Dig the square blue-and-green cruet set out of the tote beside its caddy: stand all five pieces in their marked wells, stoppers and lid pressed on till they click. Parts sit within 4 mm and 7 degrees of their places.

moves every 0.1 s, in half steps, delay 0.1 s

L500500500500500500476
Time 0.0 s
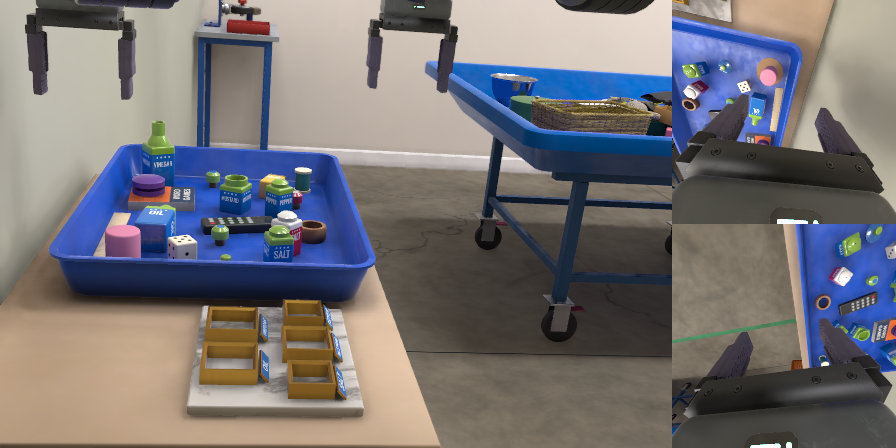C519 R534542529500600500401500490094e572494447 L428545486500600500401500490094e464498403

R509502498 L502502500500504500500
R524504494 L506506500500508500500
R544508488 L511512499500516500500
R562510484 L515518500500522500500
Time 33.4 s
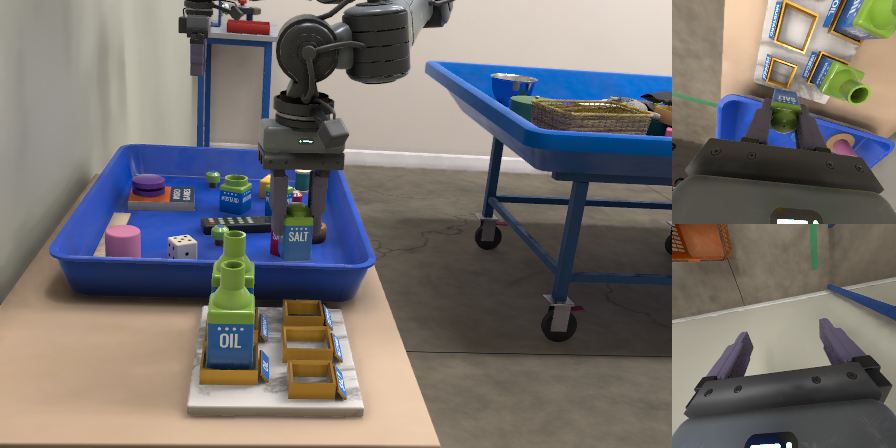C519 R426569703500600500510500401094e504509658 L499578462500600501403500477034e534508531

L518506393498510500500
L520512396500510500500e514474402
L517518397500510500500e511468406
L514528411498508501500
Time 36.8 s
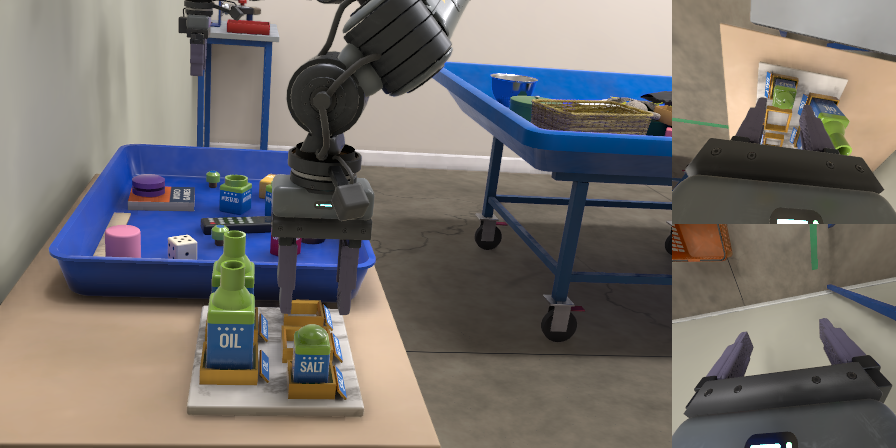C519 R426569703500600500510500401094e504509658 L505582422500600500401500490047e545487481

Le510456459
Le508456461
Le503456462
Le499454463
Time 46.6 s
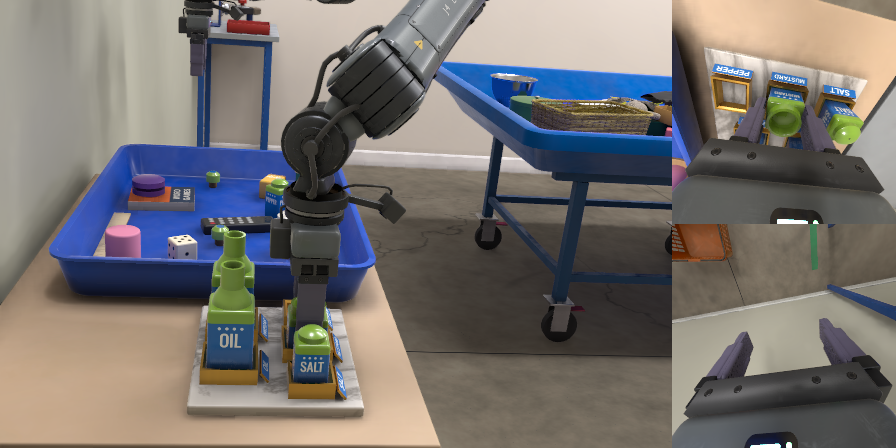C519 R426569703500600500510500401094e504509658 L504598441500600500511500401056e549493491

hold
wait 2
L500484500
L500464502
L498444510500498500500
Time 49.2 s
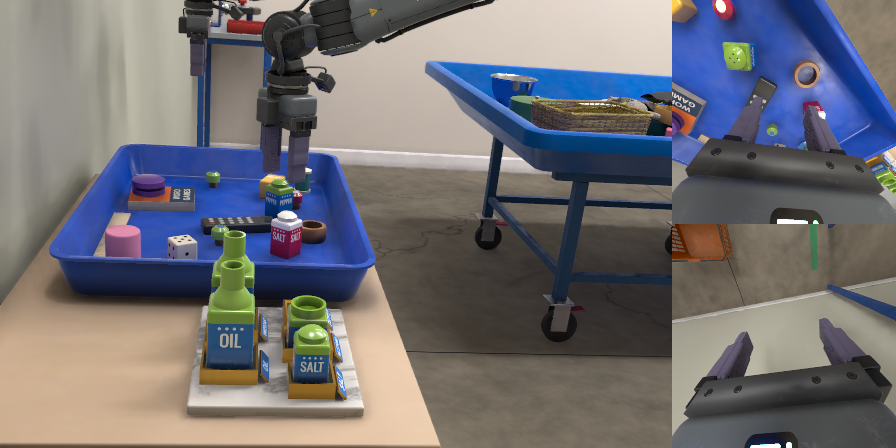C519 R426569703500600500510500401094e504509658 L489582541500600499564499423059e569493517

L489512584500486500500
L492518558500490500500
L496520534
L500512516502498500500
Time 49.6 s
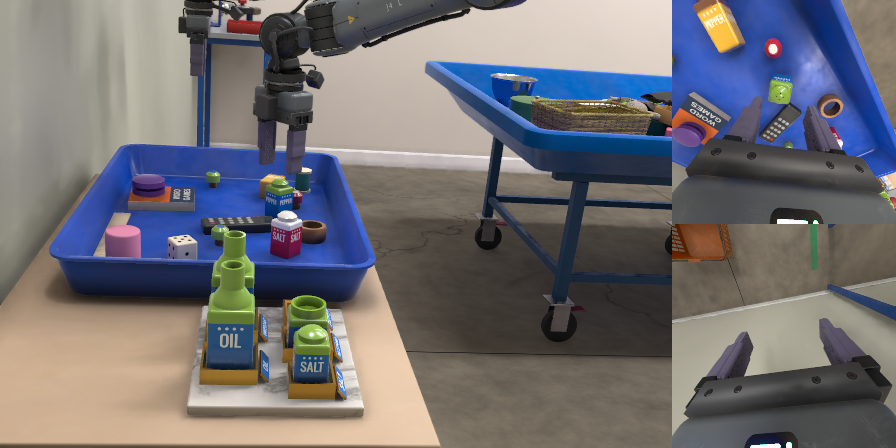C519 R426569703500600500510500401094e504509658 L486584558500600499572499430059e557498513

hold
hold
hold
L502514500e494502499
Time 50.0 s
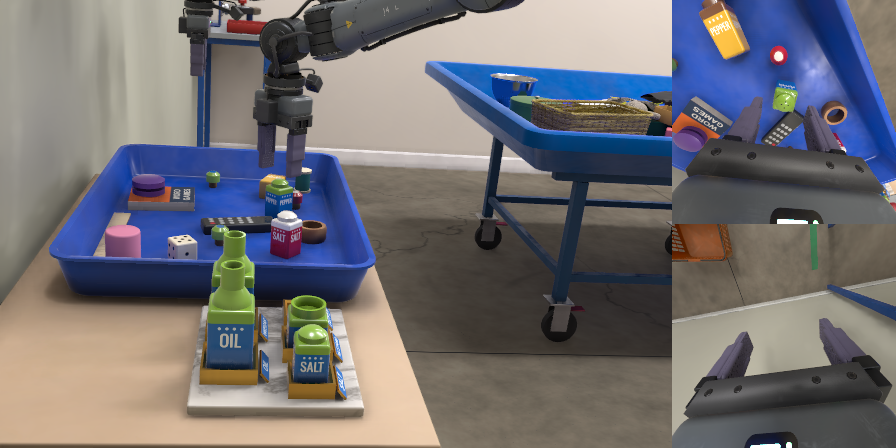C519 R426569703500600500510500401094e504509658 L486586560500600500573500431059e557499514

L502530500
L500542500
L500546500500500500460
L500540500500500500460
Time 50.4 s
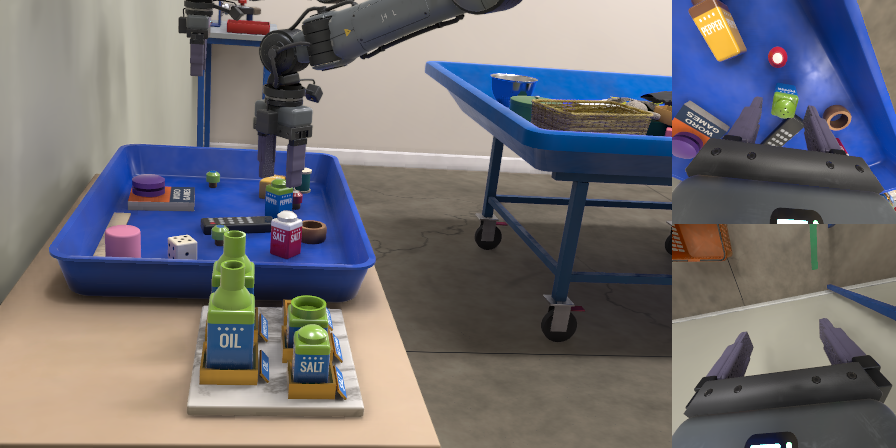C519 R426569703500600500510500401094e504509658 L486592561500600500573500431059e555500515

L502528500500500500460
L502514500500500500460
L500504498500500500460
hold
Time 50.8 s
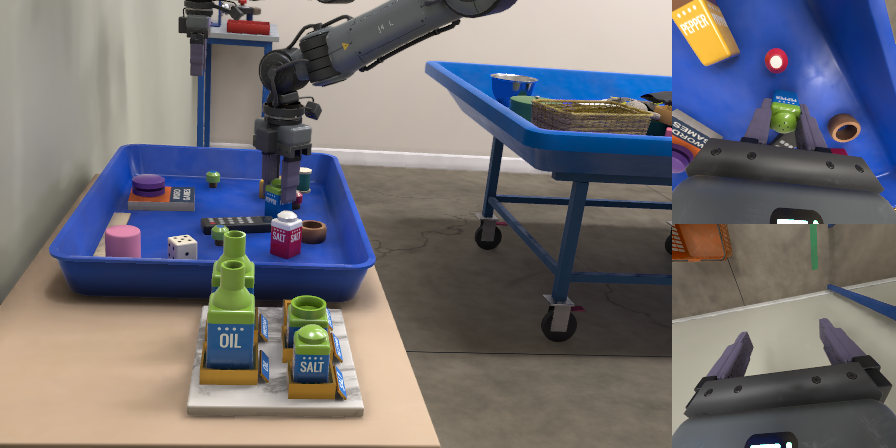C519 R426569703500600500510500401094e504509658 L487598561500600500573500431035e554501518

hold
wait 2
Le493502488
L498502500e481502470
Le471502460
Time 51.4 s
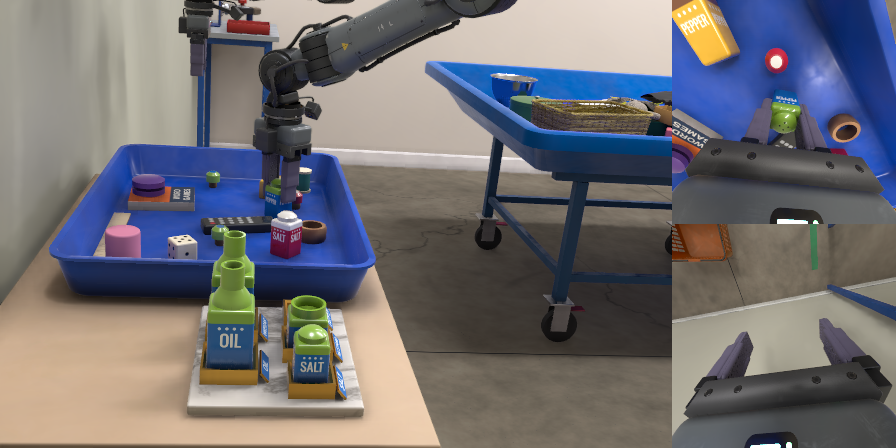C519 R426569703500600500510500401094e504509658 L487598561500600500573500431034e554501517

Le467500457
Le465500458
Le464500462
L500498498e467498467
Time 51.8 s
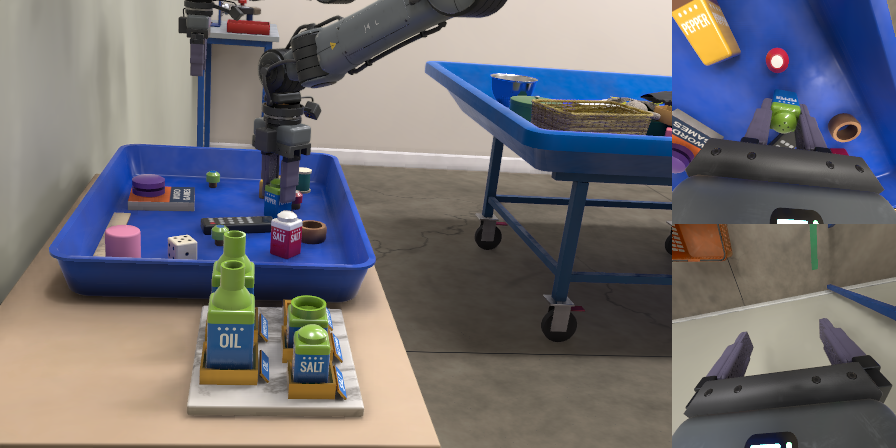C519 R426569703500600500510500401094e504509658 L486598561500600500573500431034e547501508

L502486499e485496478
L501466496e505492487
L502446492500502500500e525488490
L503430480500504500500e540484489
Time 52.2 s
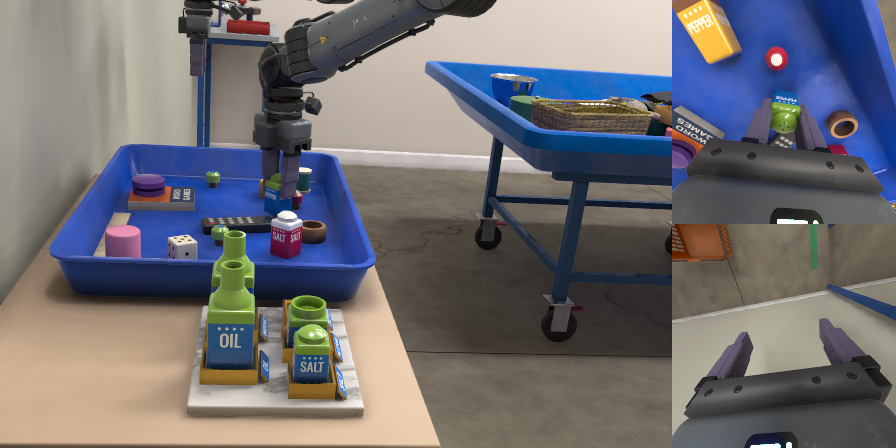C519 R426569703500600500510500401094e504509658 L487595560500600500573500431034e544500503

L507428456500510500500
L508434434500514500500
L510450418500516500500
L513466408498518500500
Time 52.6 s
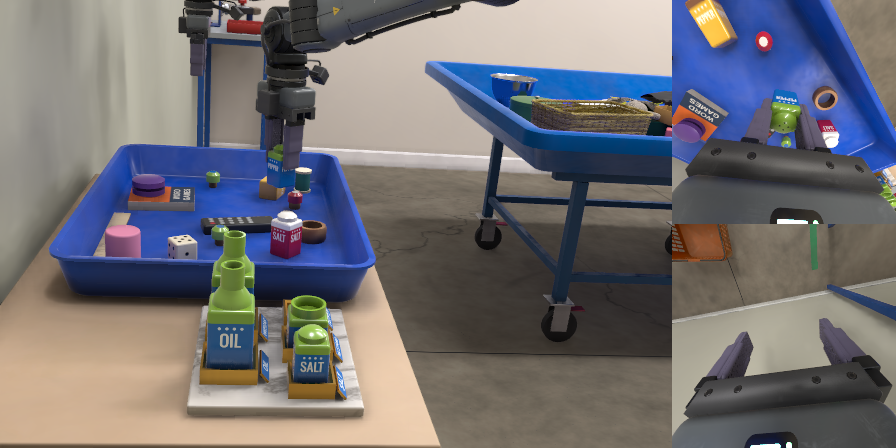C519 R426569703500600500510500401094e504509658 L488580551500600500568500426034e556495501

L514478402498520500500
L513488398498520500500e536484528
L515494399498520500500e516486496
L515494397498520500500e503486470
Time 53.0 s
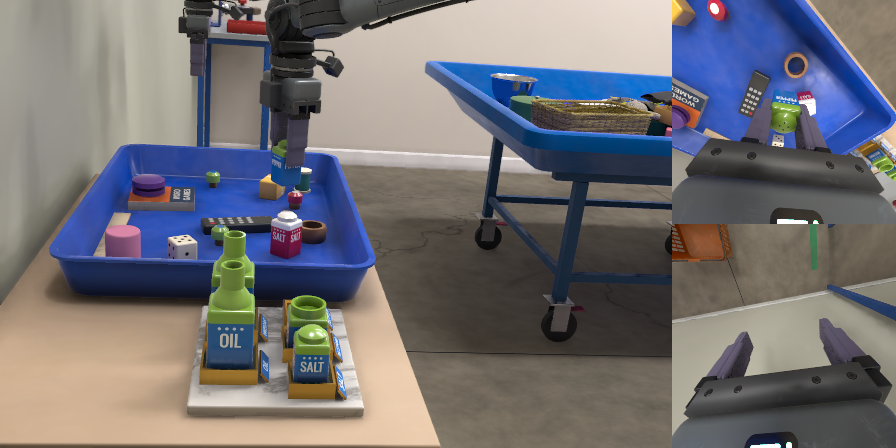C519 R426569703500600500510500401094e504509658 L491574531500600500556500417034e569490508

L515496397500520500500e500482459
L515496399500520498500e498478452
L515496401500518498500e497470446
L513496400500518500500e499466444
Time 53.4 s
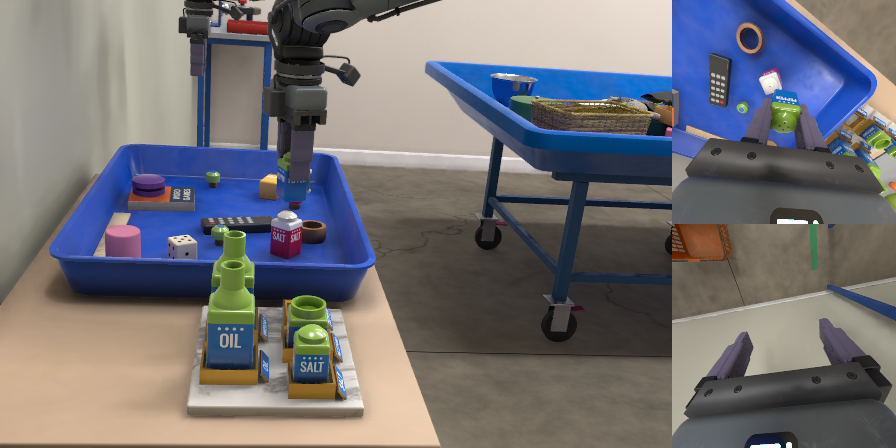C519 R426569703500600500510500401094e504509658 L495573508500600500543500409034e569486500

L515496399498520500500
L515496399498520500500
L515502401500520500500
L515510401500520500500
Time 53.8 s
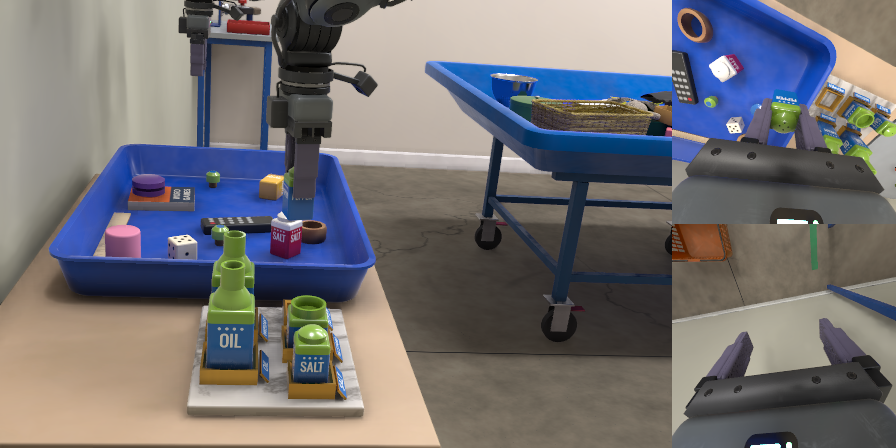C519 R426569703500600500510500401094e504509658 L498572489501600500530499405034e569479488

L514524404500520500500
L511538414500518500500
L508550436498512500500
L506556458498508501500
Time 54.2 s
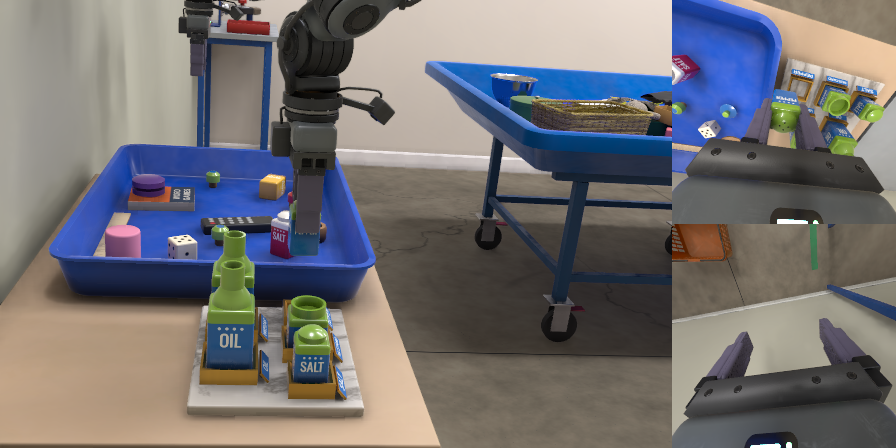C519 R426569703500600500510500401094e504509658 L501578465501600500514500401034e566474480

L503548480
L501534494
L500518500
L500504500
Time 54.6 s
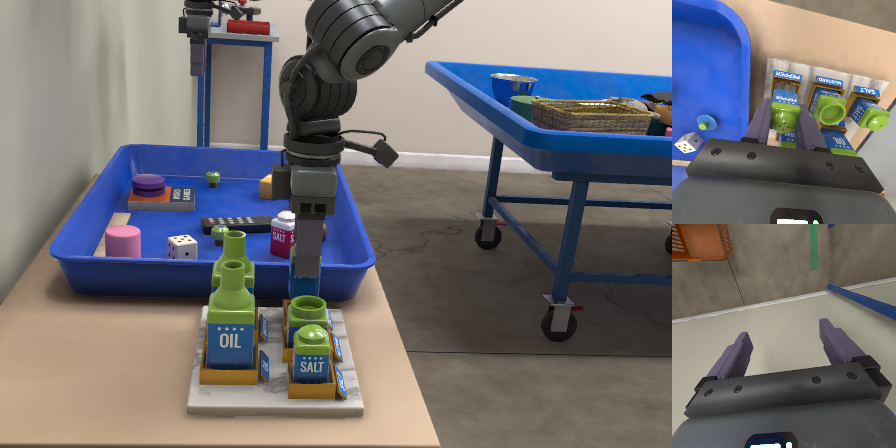C519 R426569703500600500510500401094e504509658 L502588459500600499510499401034e562477480

hold
hold
L502510500502500499500
L502522500
L500524500
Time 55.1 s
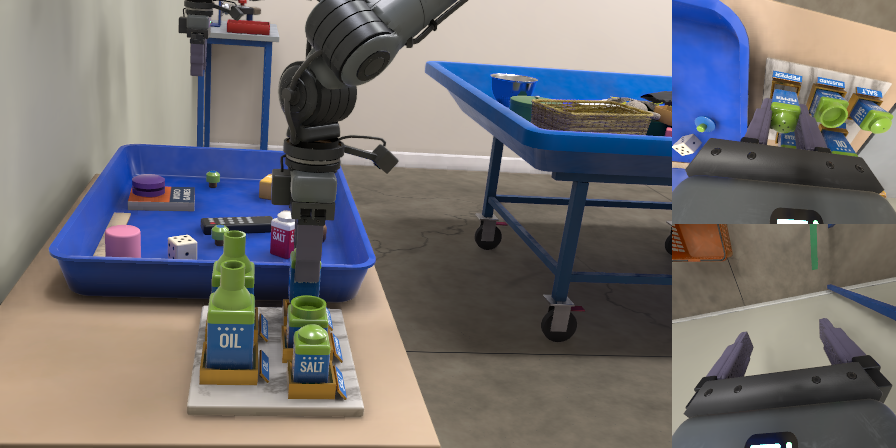C519 R426569703500600500510500401094e504509658 L502590459500600500511500401034e561478480

L500522500500500500513
L502522500
L500520500
L500512500
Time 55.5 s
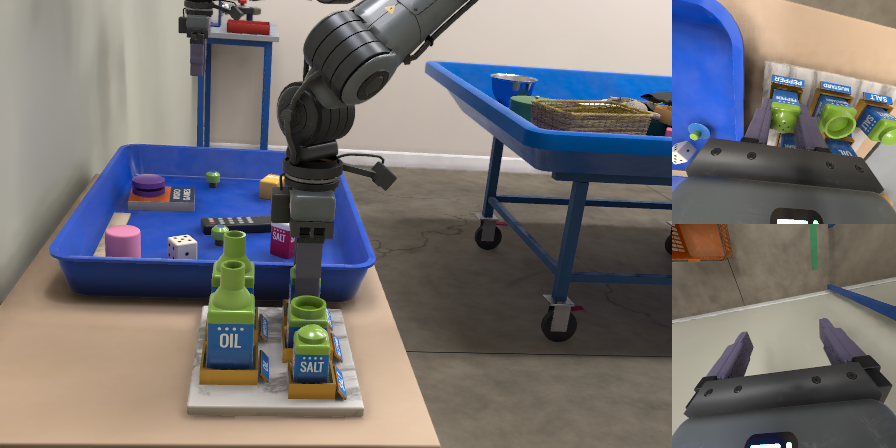C519 R426569703500600500510500401094e504509658 L502595459501600500510500401034e559480481

hold
hold
hold
hold
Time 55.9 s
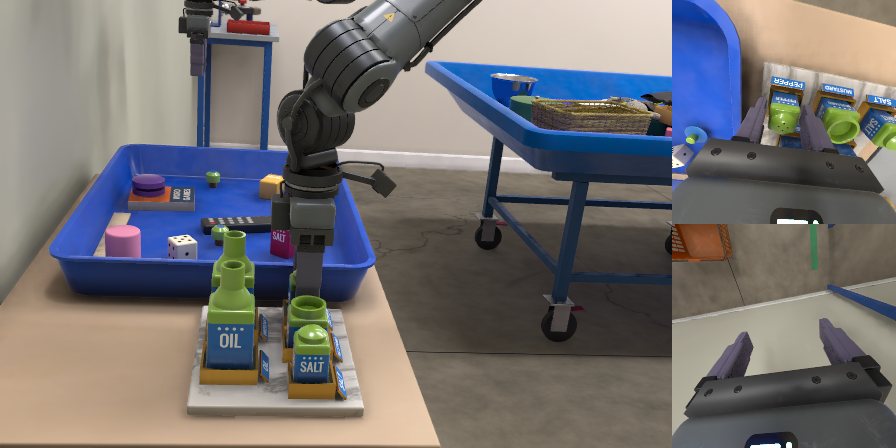C519 R426569703500600500510500401094e504509658 L502596459501600500511500401047e558481481

hold
L500482500
L498462501
L497442505
L489432518500498500494
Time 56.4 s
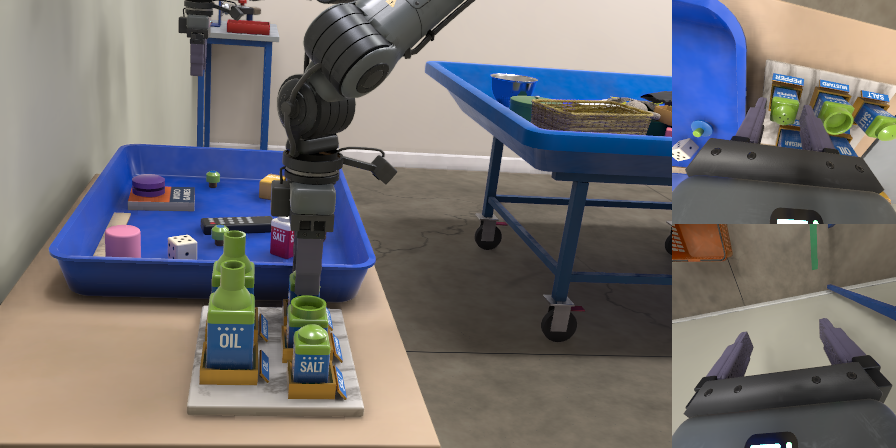C519 R426569703500600500510500401094e504509658 L502591460501600500511500401047e560479481

L473452549500494500500
L455480580500490500500
L447502598500490500500
L447510598500490500500
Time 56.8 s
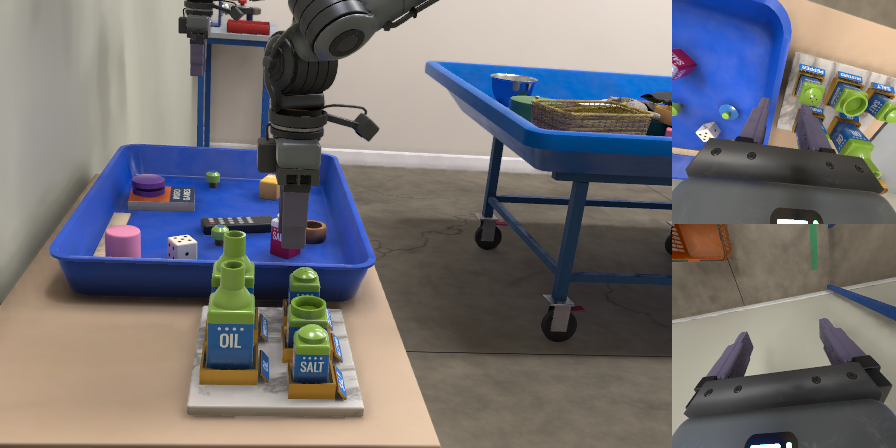C519 R426569703500600500510500401094e504509658 L495582472501600500516500401041e562479482

L447512596500488500500
L448512594500488500500
L447514596500490502500
L447514596500490502500
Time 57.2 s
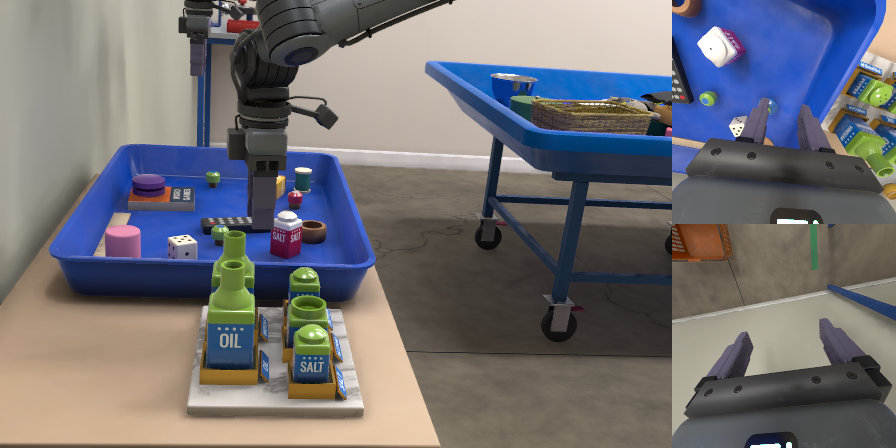C519 R426569703500600500510500401094e504509658 L483585493501600499524499403041e557489490

L448512594502488500500
L448512592502488500500
L454518585500490500500
L464524571500492500500
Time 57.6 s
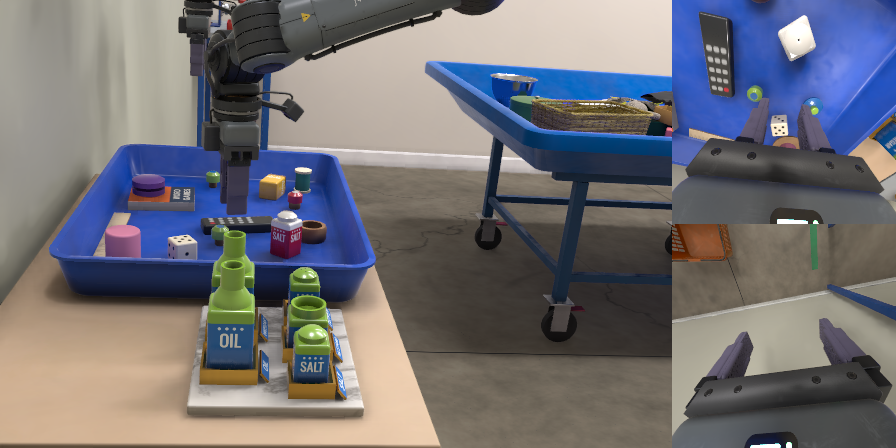C519 R426569703500600500510500401094e504509658 L473587511500600500531500405041e549498501

L474528545
L486528523500498500500
L496518507
hold
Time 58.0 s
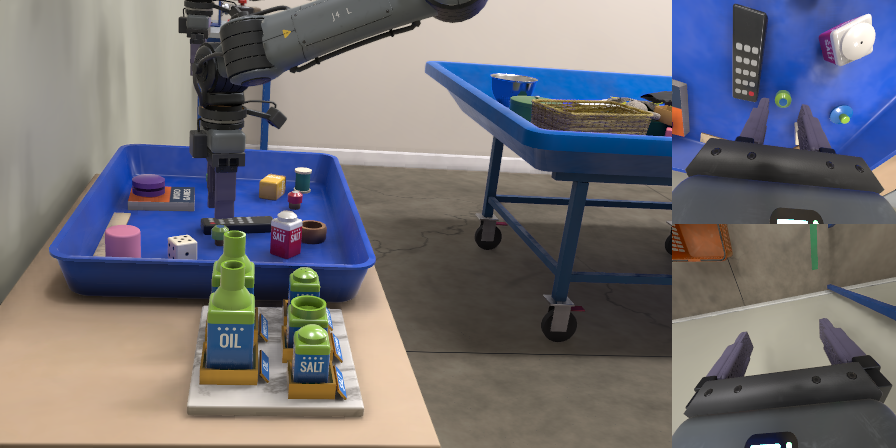C519 R426569703500600500510500401094e504509658 L467594523501600500535499406041e543501505

L500500500500500502500
hold
hold
L500510500
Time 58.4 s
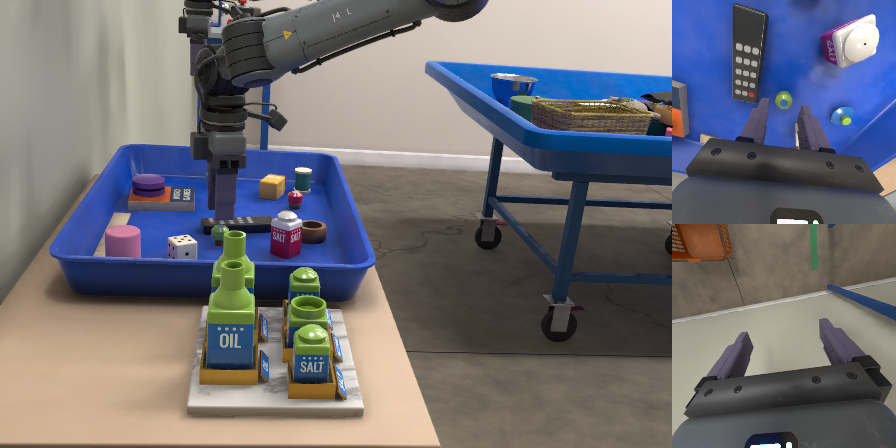C519 R426569703500600500510500401094e504509658 L467594523500600499535499406041e543501504

L500522500
L498530500
L500532500502500499460
L502528500502500499460
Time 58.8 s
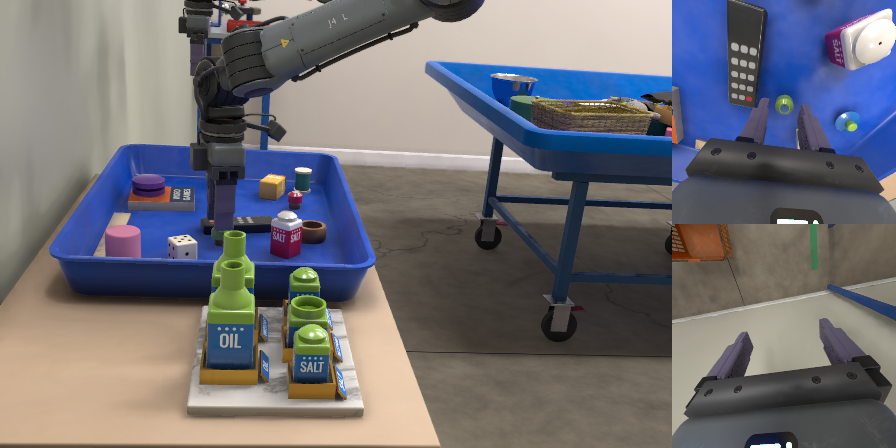C519 R426569703500600500510500401094e504509658 L467599523500600500535500406041e541501503

L500522500500500500460
L500512498498500500464
hold
hold
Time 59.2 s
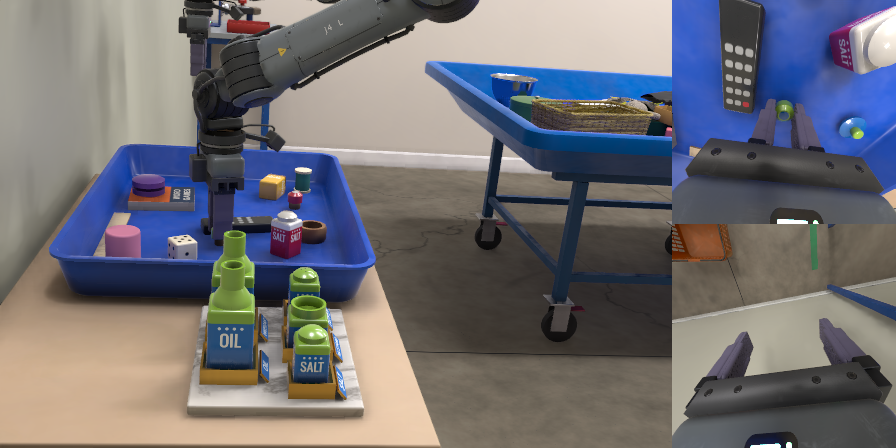C519 R426569703500600500510500401094e504509658 L467602523501600500535500406024e539502503

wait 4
L500488500
L500470498
L502446492
L502428482502500500500
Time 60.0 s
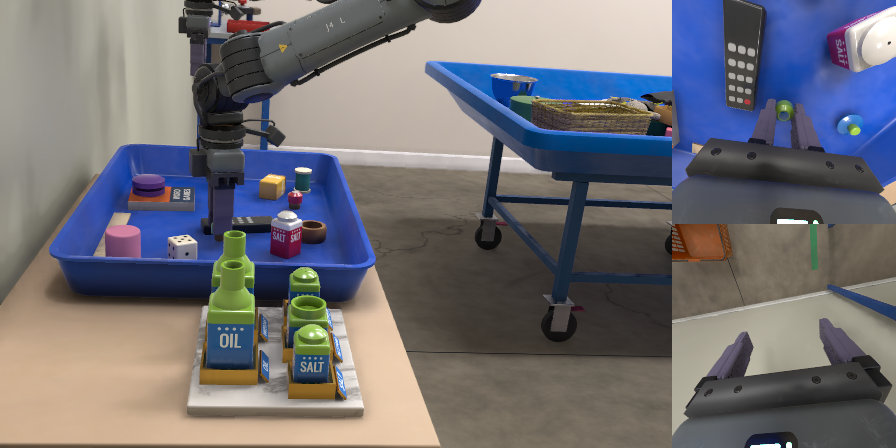C519 R426569703500600500510500401094e504509658 L467599523501600500535500406024e540502504

L506420460e527500523
L511422439e517504531
L514434421
L518448412
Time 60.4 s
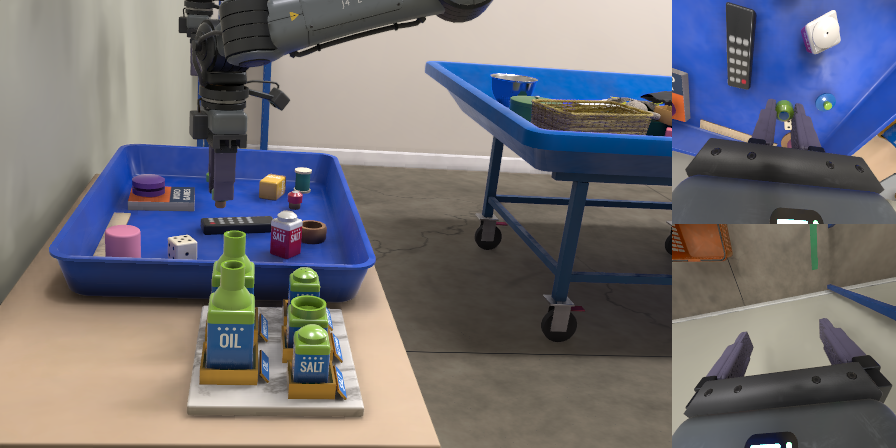C519 R426569703500600500510500401094e504509658 L468585517500600501535501406024e546502508

L518460403498500500500e489488452
L517468399e499458388
L518472395e505438373
L519474398e508428385
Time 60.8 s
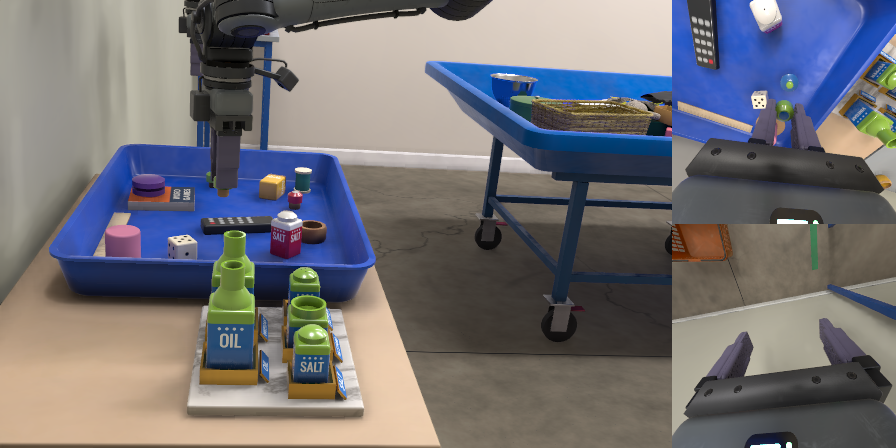C519 R426569703500600500510500401094e504509658 L472573494500600500535500406024e545498499

L518476402e508422395
L516476401e503416404
L517474399e499408411
L517474399e497408423
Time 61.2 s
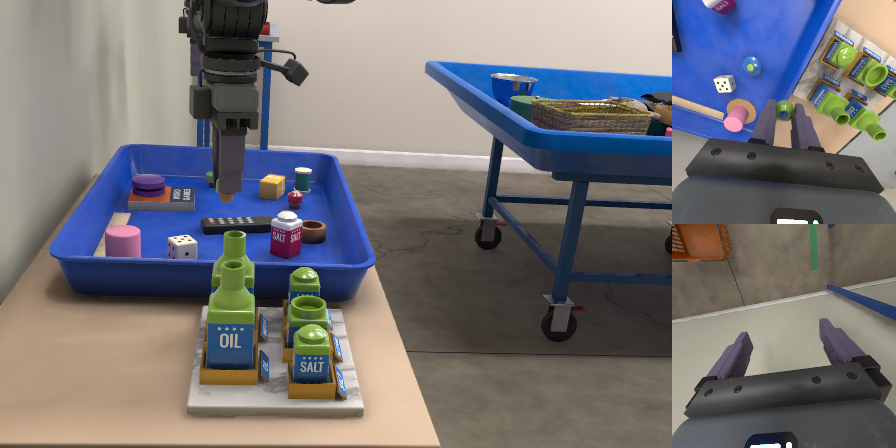C519 R426569703500600500510500401094e504509658 L476568472500600500535500406024e547481475

L517476399e495430447
L517478399
L517484399
L517490399
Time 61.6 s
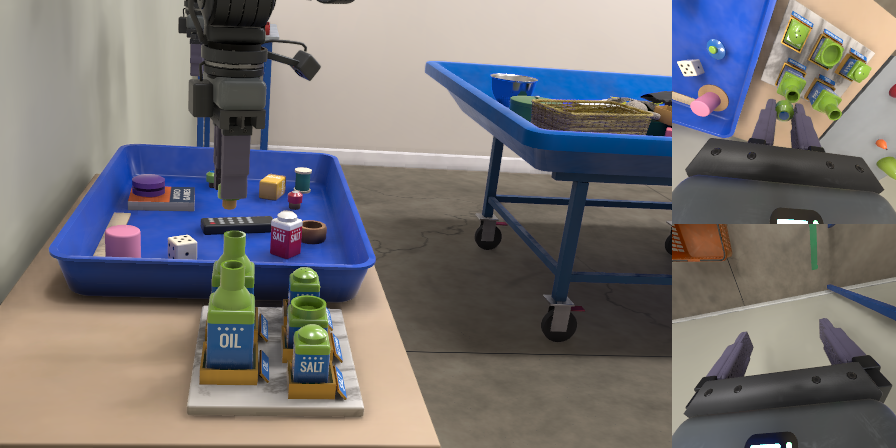C519 R426569703500600500510500401094e504509658 L480562450500600500535500406024e547466463

L515502409
L513516425
L509526455
L505528479
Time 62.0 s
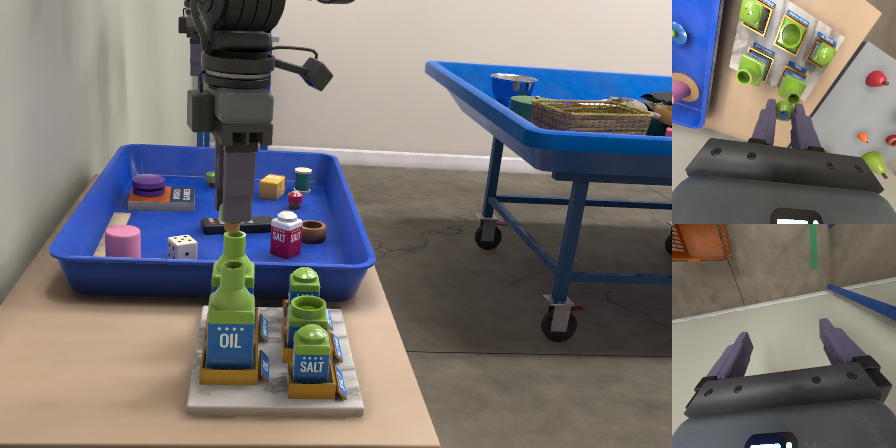C519 R426569703500600500510500401094e504509658 L483563430500600500535501406024e542462460

L501518494
L500506500
hold
hold
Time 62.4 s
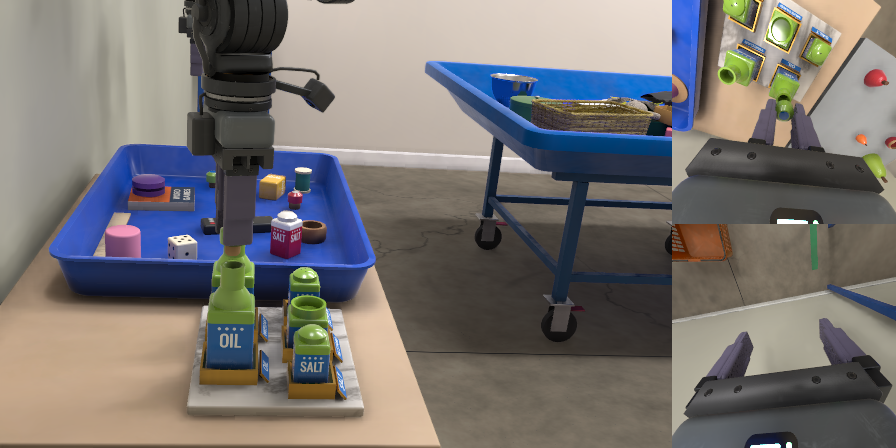C519 R426569703500600500510500401094e504509658 L484567427500600500535500406024e540464460

L502512500
L501522502500498498500
L500524502
L500522500
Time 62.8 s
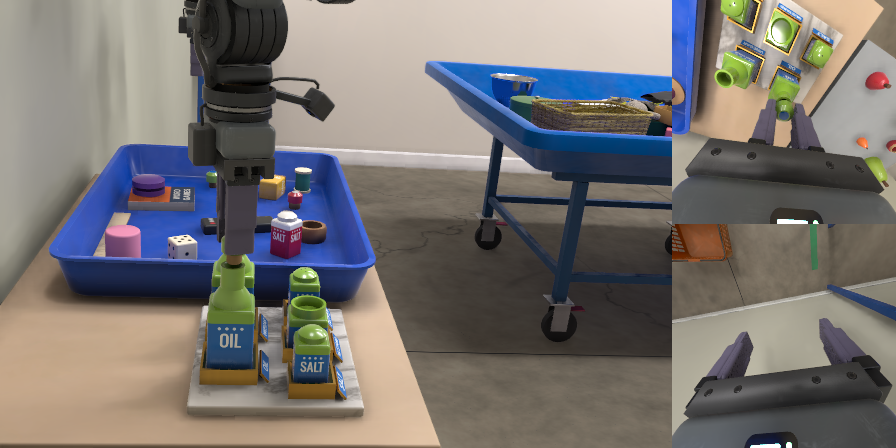C519 R426569703500600500510500401094e504509658 L484570428501600500536500407024e540465461

L502520500
L501516502
L503516505
L506520508
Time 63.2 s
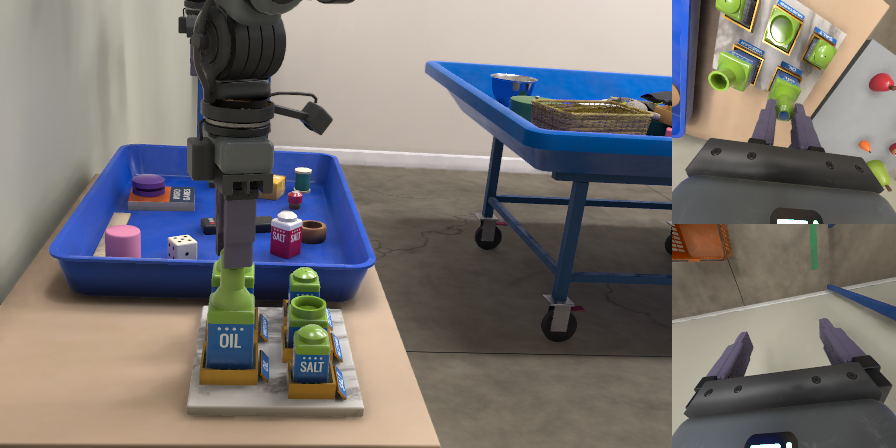C519 R426569702500600500510500401094e504509658 L484573427501600500536500407024e538467461

L508526510
L509530513
hold
hold
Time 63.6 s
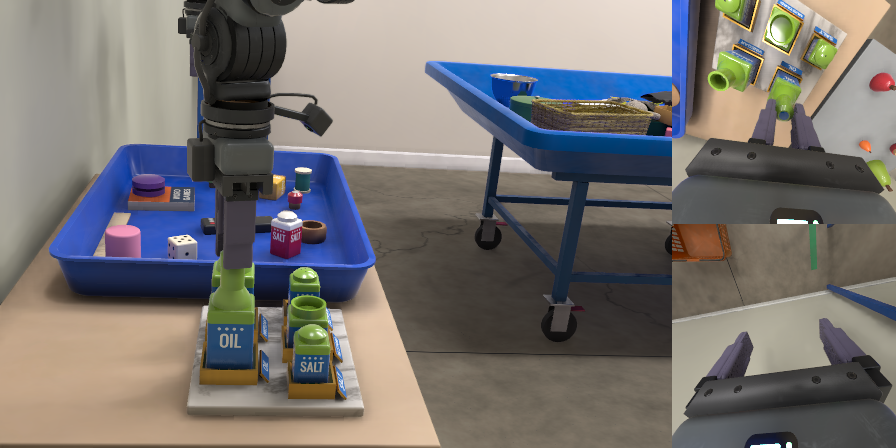C519 R426569702500600500510500401094e504509658 L484573427500600500536500407024e538468462

hold
L506516508500500500514
L501502502
L500500500
hold
